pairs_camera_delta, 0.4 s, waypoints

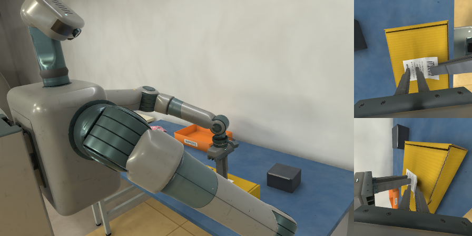R 154 283 1162, 44 24 87, -31 94 -10, 14. L 205 272 1213, 11 94 31, -72 29 -63, 20. Base. Camera 751, -11 -95 -31

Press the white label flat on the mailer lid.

R: position x=-7 y=-7 z=-16 | L: position x=+0 y=+2 z=+1 rotation rx=-0.1 ry=+0.0 rz=+0.0 grip=+1 | base forward=+0 left=+0 turn_left=+0.0
